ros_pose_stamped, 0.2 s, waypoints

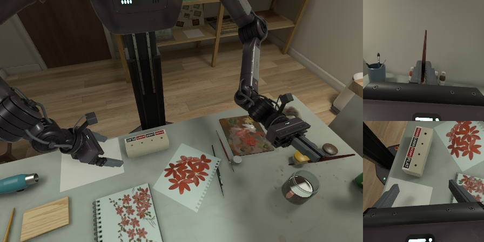R 396 -188 114, -21 52 -83, 93 37 0, 110. L 642 340 227, 98 12 12, 12 -99 3, 8. Base. Camera 808 -70 658, -64 19 -74, 28 96 1
right_pose: {position: {x: 0.3964, y: -0.1876, z: 0.1143}, orientation: {x: -0.535, y: -0.792, z: -0.164, w: 0.242}}
right_gripper: {position: 0.1100}
left_pose: {position: {x: 0.6423, y: 0.3400, z: 0.2273}, orientation: {x: -0.660, y: -0.053, z: -0.748, w: 0.034}}
left_gripper: {position: 0.0075}
base: {forward: 0.0000, left: 0.0000, turn_left: 0.000}

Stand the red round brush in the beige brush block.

right_pose: {position: {x: 0.3961, y: -0.1879, z: 0.1143}, orientation: {x: -0.535, y: -0.792, z: -0.164, w: 0.242}}
left_pose: {position: {x: 0.6221, y: 0.3104, z: 0.2250}, orientation: {x: -0.667, y: -0.092, z: -0.739, w: -0.006}}
left_gripper: {position: 0.0000}
